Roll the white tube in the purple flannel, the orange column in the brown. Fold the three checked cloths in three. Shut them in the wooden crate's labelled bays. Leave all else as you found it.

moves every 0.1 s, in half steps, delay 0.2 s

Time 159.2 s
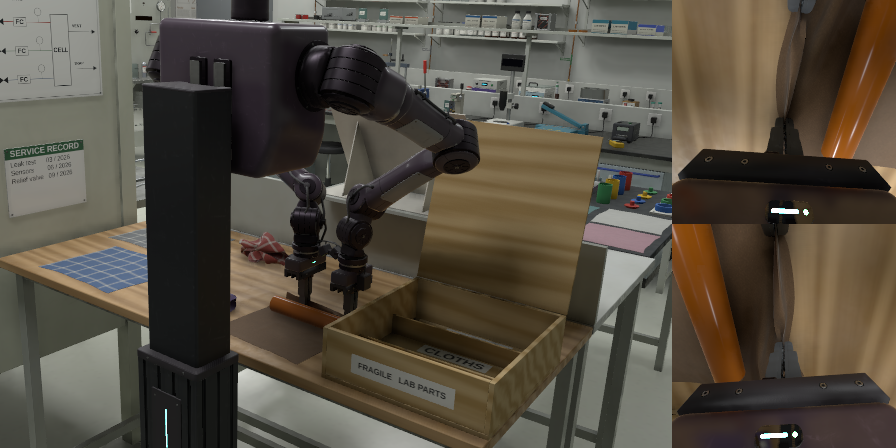C517 R516677647500600500558500581002e562563607 L488677667500600500442500419002e434565697

R496500496
hold
hold
hold
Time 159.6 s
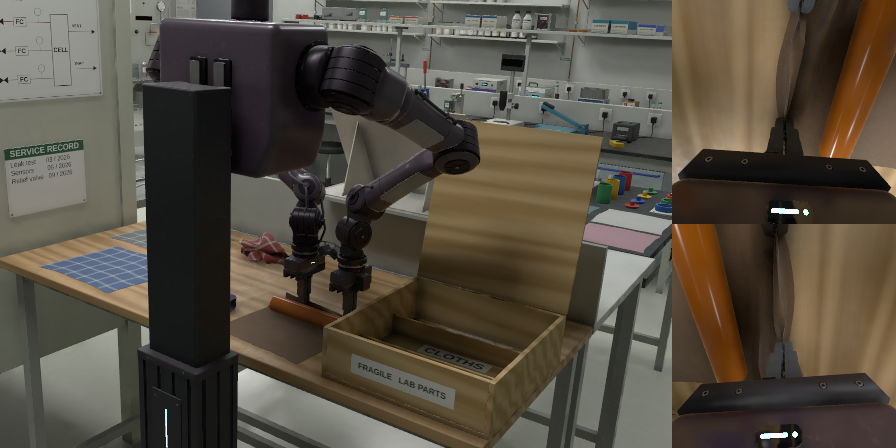C517 R516677646500600500558500581002e562563607 L488677667500600500442500419002e433565697

R498498498 L496498496
R498492498 L496494496
R498484498 L496486498
R498478496 L496478498
R496474494 L496472496
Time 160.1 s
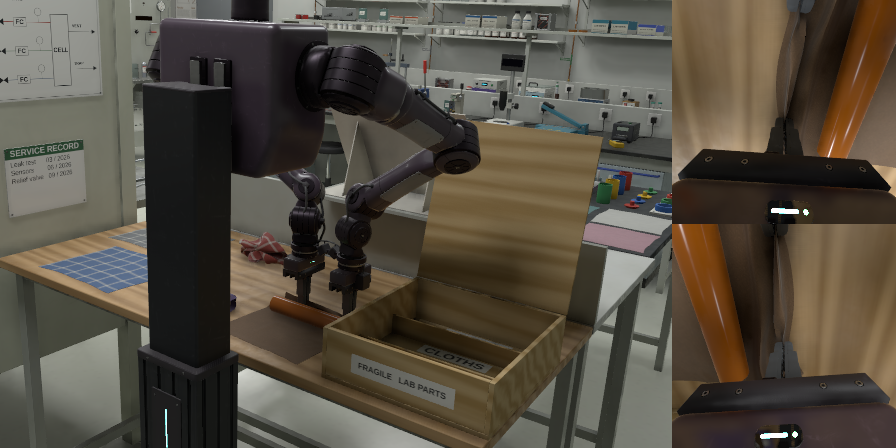C517 R515676646500600500558500581002e563563607 L488676666500600500442500419002e433565697

R495470492502500498500e508482505 L496470494502500498500
R493472489504500496500e508484503 L495472492504500496500
R491474487506498494500 L491474487506500496500
R489474485506498494500 L489474485508500497500
